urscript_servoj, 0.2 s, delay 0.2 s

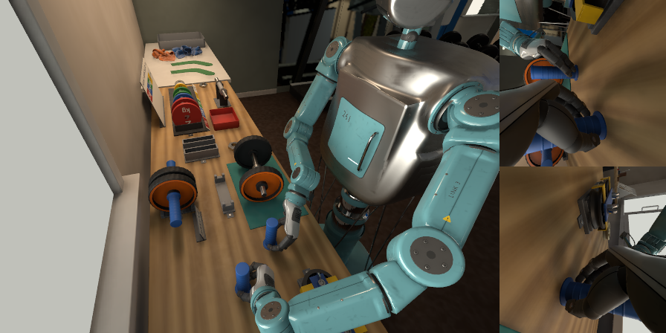R joints 32 0 -70 88 -6 -53 -15, 430 129 824, 63 -11 -77, 17 98 0, 30, tips 16 22 125, 21 67 125, 4 66 125. L joints 59 35 -69 43 126 -72 -157, 549 233 824, 49 -41 -77, 64 76 -1, 29, tips 15 -21 125, 21 -66 125, 4 -64 126. Torso joints 344. Base. Camera 622 502 1479, -23 -73 -65, -96 30 0
servoj([0.5543, -0.0001, -1.2157, 1.5318, -0.1011, -0.9290, -0.2539]) # right
rq_move(175) # right
set_thumb([0.016, 0.022, 0.125]) # right
set_index([0.021, 0.067, 0.125]) # right
set_middle([0.004, 0.066, 0.125]) # right
servoj([1.0353, 0.6029, -1.1987, 0.7535, 2.1951, -1.2510, -2.7484]) # left
rq_move(178) # left
set_thumb([0.015, -0.021, 0.125]) # left
set_index([0.021, -0.066, 0.125]) # left
set_middle([0.004, -0.064, 0.126]) # left
set_torso([0.344])
set_base([0.000, 0.000, 0.0000])

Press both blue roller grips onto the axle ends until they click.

rq_move(222) # right
set_thumb([0.016, 0.031, 0.123]) # right
set_index([0.021, 0.061, 0.124]) # right
set_middle([0.004, 0.062, 0.124]) # right
rq_move(224) # left
set_thumb([0.016, -0.034, 0.122]) # left
set_index([0.021, -0.058, 0.123]) # left
set_middle([0.004, -0.058, 0.124]) # left
set_base([0.000, 0.000, -0.0001])
